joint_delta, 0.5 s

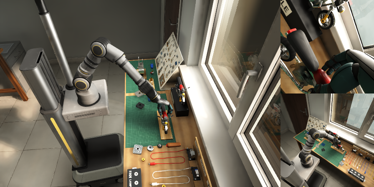R joints 11 28 -17 110 60 4 -81, 505 -225 116, -4 -31 -95, 99 -12 0, 31, tips 12 18 105, 20 60 106, 5 62 105. Torso joints 527. Base. Camera 264 -956 998, 10 72 -68, 98 -19 -5

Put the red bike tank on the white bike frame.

R429492422499477531544501t500500500i500501500m500499501 B500500500
